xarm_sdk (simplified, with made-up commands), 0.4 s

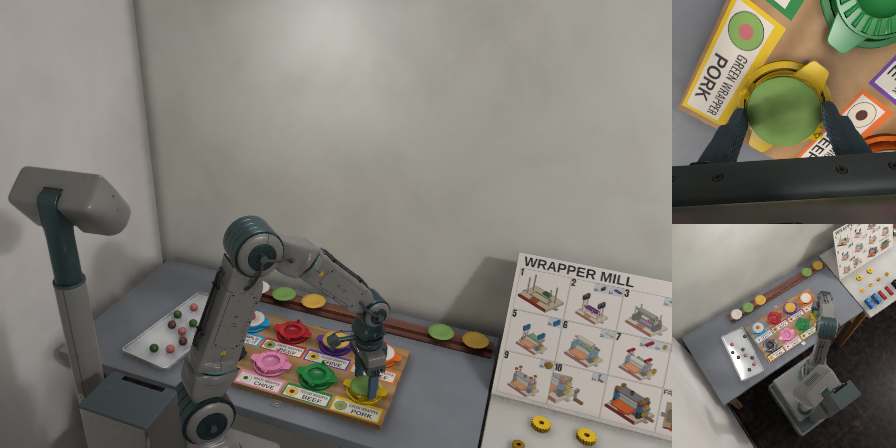R 353 -272 47, 0 0 -100, 76 65 0, 70. Base. Camera -743 -559 1071, 84 29 -46, 34 -94 3
arm.set_servo_cartesian([353.3, -271.7, 46.8, -179.8, 0.1, 130.2])
arm.set_gripper_position(543)
base.move(0.0, 0.0, 0.0)

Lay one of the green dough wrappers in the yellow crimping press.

arm.set_servo_cartesian([353.3, -271.7, 47.0, -179.8, 0.1, 130.2])
arm.set_gripper_position(628)
